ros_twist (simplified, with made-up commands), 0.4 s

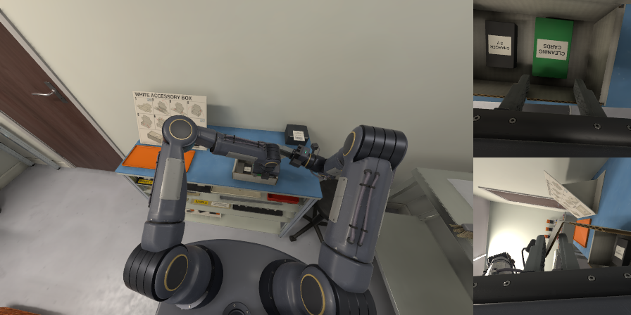R 551 -106 183, 33 94 7, 23 -1 -97, 18. L 483 -60 52, 24 0 -97, -3 -100 -1, 61. Base. Head 8 50. Camera 49 10 702, 63 9 -77, 14 -99 0

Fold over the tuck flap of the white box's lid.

right_twist: {linear: {x: -0.004, y: 0.000, z: -0.039}, angular: {x: -0.01, y: -1.13, z: 0.01}}
right_gripper: {position: 0.017}
left_twist: {linear: {x: 0.001, y: -0.001, z: -0.001}, angular: {x: 0.00, y: 0.00, z: 0.00}}
left_gripper: {position: 0.061}
cmd_vel: {linear: {x: 0.000, y: 0.000}, angular: {z: 0.000}}
head: {pan: 0.00, tilt: 0.00}
